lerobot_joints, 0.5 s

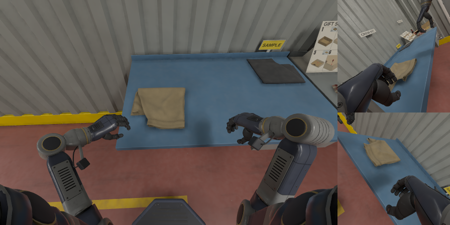R joints 49 13 -23 128 35 -110 -29, 374 -254 953, 0 0 -100, 91 41 0, 34, tips 15 22 124, 21 71 125, 4 71 125, -12 72 121, -27 74 109. L joints 52 -1 -18 112 65 -91 -66, 411 188 918, 33 -38 -87, -60 63 -50, 26, tips 15 -26 124, 21 -68 125, 4 -68 125, -13 -68 122, -28 -70 109. Torso joints 593. Base. Head 0 53. Camera 107 0 1447, 61 0 -80, 0 -100 0
{"right_j1.pos": 49.0, "right_j2.pos": 13.5, "right_j3.pos": -22.8, "right_j4.pos": 128.0, "right_j5.pos": 34.9, "right_j6.pos": -109.8, "right_j7.pos": -28.8, "right_grip.pos": 36, "right_thumb_x.pos": 15.0, "right_thumb_y.pos": 21.9, "right_thumb_z.pos": 124.5, "right_index_x.pos": 21.0, "right_index_y.pos": 71.4, "right_index_z.pos": 125.2, "right_middle_x.pos": 4.4, "right_middle_y.pos": 71.4, "right_middle_z.pos": 125.2, "right_ring_x.pos": -12.3, "right_ring_y.pos": 72.2, "right_ring_z.pos": 121.4, "right_little_x.pos": -27.5, "right_little_y.pos": 73.9, "right_little_z.pos": 108.9, "left_j1.pos": 52.1, "left_j2.pos": -1.2, "left_j3.pos": -18.1, "left_j4.pos": 112.4, "left_j5.pos": 65.2, "left_j6.pos": -91.1, "left_j7.pos": -66.2, "left_grip.pos": 28, "left_thumb_x.pos": 15.2, "left_thumb_y.pos": -26.2, "left_thumb_z.pos": 124.1, "left_index_x.pos": 20.9, "left_index_y.pos": -67.6, "left_index_z.pos": 125.3, "left_middle_x.pos": 3.7, "left_middle_y.pos": -67.7, "left_middle_z.pos": 124.9, "left_ring_x.pos": -12.5, "left_ring_y.pos": -68.1, "left_ring_z.pos": 121.8, "left_little_x.pos": -27.7, "left_little_y.pos": -69.9, "left_little_z.pos": 108.8, "t1.pos": 593.3, "forward.pos": 0.0, "left.pos": 0.0, "turn_left.pos": 0.0, "pan.pos": 0.1, "tilt.pos": 52.6}

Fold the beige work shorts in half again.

{"right_j1.pos": 49.1, "right_j2.pos": 13.5, "right_j3.pos": -22.8, "right_j4.pos": 128.0, "right_j5.pos": 34.9, "right_j6.pos": -109.8, "right_j7.pos": -28.8, "right_grip.pos": 36, "right_thumb_x.pos": 14.9, "right_thumb_y.pos": 21.6, "right_thumb_z.pos": 124.3, "right_index_x.pos": 21.1, "right_index_y.pos": 71.9, "right_index_z.pos": 125.3, "right_middle_x.pos": 4.4, "right_middle_y.pos": 71.3, "right_middle_z.pos": 125.2, "right_ring_x.pos": -12.3, "right_ring_y.pos": 72.1, "right_ring_z.pos": 121.4, "right_little_x.pos": -27.3, "right_little_y.pos": 73.6, "right_little_z.pos": 108.8, "left_j1.pos": 53.0, "left_j2.pos": 3.4, "left_j3.pos": -16.7, "left_j4.pos": 119.3, "left_j5.pos": 60.0, "left_j6.pos": -100.2, "left_j7.pos": -56.1, "left_grip.pos": 27, "left_thumb_x.pos": 15.2, "left_thumb_y.pos": -25.6, "left_thumb_z.pos": 124.3, "left_index_x.pos": 20.9, "left_index_y.pos": -67.5, "left_index_z.pos": 125.3, "left_middle_x.pos": 3.7, "left_middle_y.pos": -67.8, "left_middle_z.pos": 124.9, "left_ring_x.pos": -12.5, "left_ring_y.pos": -68.1, "left_ring_z.pos": 121.7, "left_little_x.pos": -27.6, "left_little_y.pos": -70.0, "left_little_z.pos": 108.8, "t1.pos": 593.3, "forward.pos": -0.1, "left.pos": 0.0, "turn_left.pos": 0.0, "pan.pos": 0.1, "tilt.pos": 52.6}
